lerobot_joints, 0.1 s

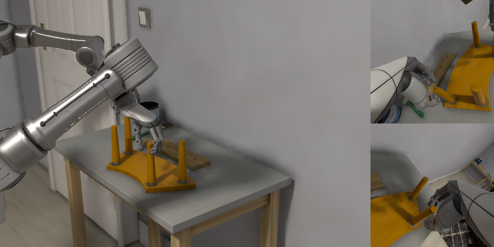R joints 120 45 -101 120 98 -96 154, 574 -110 144, 0 0 -100, 44 -90 0, 34, tips 14 26 134, 25 76 136, 7 76 136, -11 76 131. L joints 114 68 -104 96 -74 46 -160, 641 154 184, 0 0 -100, -88 48 0, 33, tips 15 -27 134, 25 -75 135, 6 -78 136, -11 -75 131. Torso joints 505. Base. Camera -197 -1369 745, 55 76 -34, 81 -59 -2
{"right_j1.pos": 119.6, "right_j2.pos": 45.2, "right_j3.pos": -101.3, "right_j4.pos": 119.7, "right_j5.pos": 98.0, "right_j6.pos": -96.3, "right_j7.pos": 153.9, "right_grip.pos": 33, "right_thumb_x.pos": 14.4, "right_thumb_y.pos": 25.6, "right_thumb_z.pos": 134.4, "right_index_x.pos": 25.1, "right_index_y.pos": 76.1, "right_index_z.pos": 135.7, "right_middle_x.pos": 6.6, "right_middle_y.pos": 75.6, "right_middle_z.pos": 135.7, "right_ring_x.pos": -11.0, "right_ring_y.pos": 76.2, "right_ring_z.pos": 130.9, "left_j1.pos": 113.9, "left_j2.pos": 68.3, "left_j3.pos": -104.0, "left_j4.pos": 96.1, "left_j5.pos": -74.5, "left_j6.pos": 45.9, "left_j7.pos": -159.9, "left_grip.pos": 32, "left_thumb_x.pos": 14.8, "left_thumb_y.pos": -27.5, "left_thumb_z.pos": 134.1, "left_index_x.pos": 24.9, "left_index_y.pos": -75.5, "left_index_z.pos": 135.5, "left_middle_x.pos": 6.4, "left_middle_y.pos": -77.6, "left_middle_z.pos": 135.8, "left_ring_x.pos": -11.4, "left_ring_y.pos": -75.2, "left_ring_z.pos": 131.2, "t1.pos": 504.8, "forward.pos": 0.0, "left.pos": 0.0, "turn_left.pos": 0.0}

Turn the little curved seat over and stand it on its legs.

{"right_j1.pos": 117.3, "right_j2.pos": 52.3, "right_j3.pos": -101.0, "right_j4.pos": 129.1, "right_j5.pos": 82.1, "right_j6.pos": -88.5, "right_j7.pos": 136.0, "right_grip.pos": 33, "right_thumb_x.pos": 14.6, "right_thumb_y.pos": 25.8, "right_thumb_z.pos": 134.5, "right_index_x.pos": 25.2, "right_index_y.pos": 76.0, "right_index_z.pos": 135.7, "right_middle_x.pos": 6.7, "right_middle_y.pos": 75.7, "right_middle_z.pos": 135.7, "right_ring_x.pos": -10.9, "right_ring_y.pos": 76.3, "right_ring_z.pos": 130.8, "left_j1.pos": 118.4, "left_j2.pos": 69.0, "left_j3.pos": -105.0, "left_j4.pos": 99.9, "left_j5.pos": -77.4, "left_j6.pos": 48.5, "left_j7.pos": -150.3, "left_grip.pos": 24, "left_thumb_x.pos": 14.7, "left_thumb_y.pos": -31.0, "left_thumb_z.pos": 133.6, "left_index_x.pos": 24.4, "left_index_y.pos": -72.9, "left_index_z.pos": 135.1, "left_middle_x.pos": 6.4, "left_middle_y.pos": -74.9, "left_middle_z.pos": 135.3, "left_ring_x.pos": -11.4, "left_ring_y.pos": -74.4, "left_ring_z.pos": 131.2, "t1.pos": 505.4, "forward.pos": 0.0, "left.pos": 0.0, "turn_left.pos": 0.0}
